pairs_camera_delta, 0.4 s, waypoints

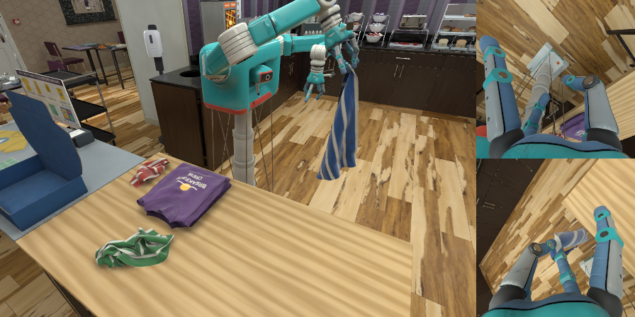R 355 -294 795, 49 85 18, -66 23 72, 0, tips 0 -7 125, 75 0 122, 0 5 127, -75 0 122. L 385 -317 1292, 2 83 55, 82 30 -49, 32, tips 0 23 123, 93 0 112, 0 -23 123, -95 0 110. Base. Camera 1590, -2 -83 -55

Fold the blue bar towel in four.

R: position x=-5 y=-3 z=+0 rotation rx=+0.0 ry=+0.1 rz=-0.2 thumb thumb_x=+0 thumb_y=+28 thumb_z=-21 index index_x=+1 index_y=+0 index_z=+0 middle middle_x=+0 middle_y=-44 middle_z=-36 ring ring_x=+0 ring_y=+0 ring_z=+0 | L: position x=-4 y=-1 z=+0 rotation rx=+0.0 ry=+0.1 rz=-0.1 grip=+1 thumb thumb_x=+0 thumb_y=+0 thumb_z=+0 index index_x=+3 index_y=+0 index_z=-3 middle middle_x=+0 middle_y=+0 middle_z=+0 ring ring_x=-2 ring_y=+0 ring_z=-2 | base forward=+22 left=+2 turn_left=+2.5
